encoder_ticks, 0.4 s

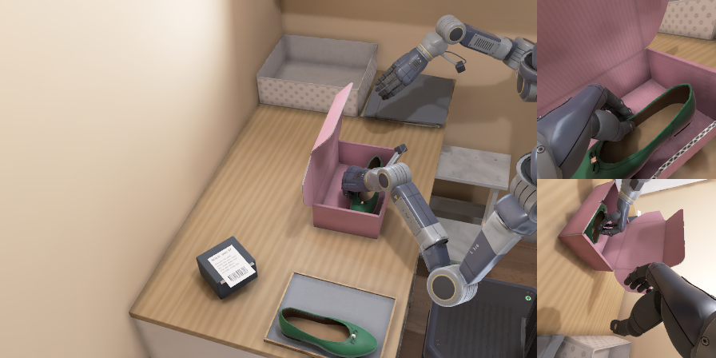R joints 80 74 -65 114 88 -67 -60, 480 -272 1021, 62 -17 -77, 26 97 -1, 67, tips 15 6 124, 21 88 126, 4 88 125, -13 89 122, -27 88 110. L joints 29 37 -67 98 26 -63 39, 518 -14 837, 4 -36 -93, -96 24 -14, 0, tips 15 -41 125, 22 -54 127, 4 -52 125, -13 -51 122, -27 -49 109. Torso joints 516. Base. Camera 288 1150 2009, 30 -66 -69, -94 -33 -9
2955,2885,1308,3349,3053,1286,1371,67,15,6,124,21,88,126,4,88,125,-13,89,122,-27,88,110,2383,2467,1283,3167,2345,1336,2494,0,15,-41,125,22,-54,127,4,-52,125,-13,-51,122,-27,-49,109,516,0,0,2048

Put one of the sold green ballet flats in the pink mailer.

2954,2886,1307,3347,3052,1286,1371,67,15,6,124,21,88,126,4,88,125,-13,89,122,-28,91,109,2386,2459,1279,3159,2341,1345,2489,0,15,-39,125,21,-55,126,3,-54,124,-13,-53,122,-28,-50,109,516,0,0,2048
